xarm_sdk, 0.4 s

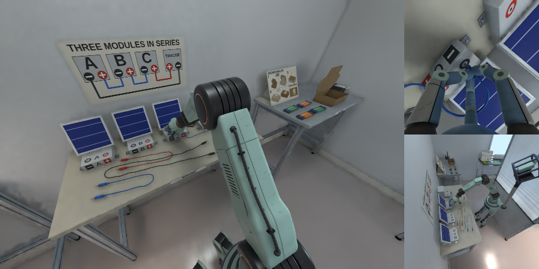R 646 -182 933, 73 7 -68, 68 2 73, 1, tips 0 -4 139, 10 2 143, -10 3 143. Base. Camera 37 150 1443, 54 -55 -63, -71 -70 0
arm.set_servo_cartesian([646.2, -181.9, 933.0, 133.0, -1.6, 93.7])
arm.set_gripper_position(5)
arm.move_thumb(0.0, -4.2, 139.1)
arm.move_index(10.3, 1.7, 143.3)
arm.move_middle(-10.3, 2.6, 143.1)
base.move(0.0, 0.0, 0.0)

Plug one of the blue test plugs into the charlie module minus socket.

arm.set_servo_cartesian([645.9, -181.6, 917.1, 133.8, -2.0, 93.6])
arm.set_gripper_position(127)
arm.move_thumb(0.0, 9.1, 129.8)
arm.move_index(-20.6, -11.7, 116.9)
arm.move_middle(19.7, -10.9, 117.7)
